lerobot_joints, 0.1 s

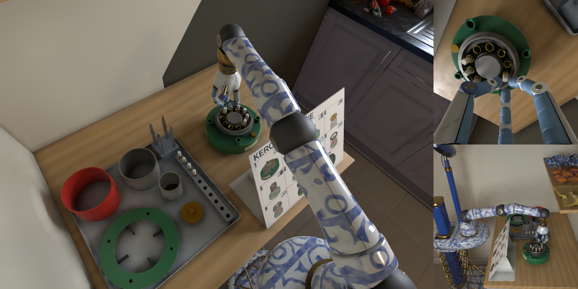R joints 9 68 -20 25 18 90 -28, 684 -155 995, -3 -1 -100, 99 17 -3, 14, tips 0 -15 146, 12 7 146, -14 8 146. Torso joints 571. Base. Camera 264 264 1636, 39 -37 -84, -62 -78 5
{"j1.pos": 9.3, "j2.pos": 68.3, "j3.pos": -20.2, "j4.pos": 25.0, "j5.pos": 17.9, "j6.pos": 89.6, "j7.pos": -27.5, "grip.pos": 10, "thumb_x.pos": 0.0, "thumb_y.pos": -15.4, "thumb_z.pos": 146.0, "index_x.pos": 12.4, "index_y.pos": 7.0, "index_z.pos": 146.1, "middle_x.pos": -13.5, "middle_y.pos": 7.7, "middle_z.pos": 146.0, "t1.pos": 570.6, "forward.pos": 0.0, "left.pos": 0.0, "turn_left.pos": 0.0}

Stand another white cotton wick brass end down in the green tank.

{"j1.pos": 4.7, "j2.pos": 59.4, "j3.pos": -20.9, "j4.pos": 39.5, "j5.pos": 17.1, "j6.pos": 84.7, "j7.pos": -26.2, "grip.pos": 13, "thumb_x.pos": 0.0, "thumb_y.pos": -16.9, "thumb_z.pos": 146.0, "index_x.pos": 14.7, "index_y.pos": 8.6, "index_z.pos": 146.0, "middle_x.pos": -15.4, "middle_y.pos": 8.7, "middle_z.pos": 146.0, "t1.pos": 570.7, "forward.pos": 0.0, "left.pos": 0.0, "turn_left.pos": 0.0}
